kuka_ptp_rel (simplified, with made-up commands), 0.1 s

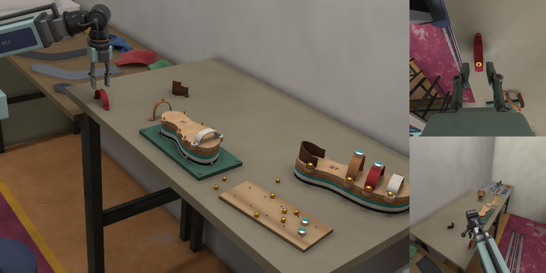R joints 39 108 18 18 0 -108 -122, 417 -296 78, -1 0 -100, 99 -11 -1, 36. Torso joints 701. Base. Camera -335 -1793 795, 56 68 -48, 79 -60 7

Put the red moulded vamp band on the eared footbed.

PTP_REL {A1 0.00, A2 0.07, A3 -0.4, A4 -0.4, A5 0.00, A6 -0.03, A7 0.00}
SET_base({forward 0.1, left -0.8, turn_left 0.00})
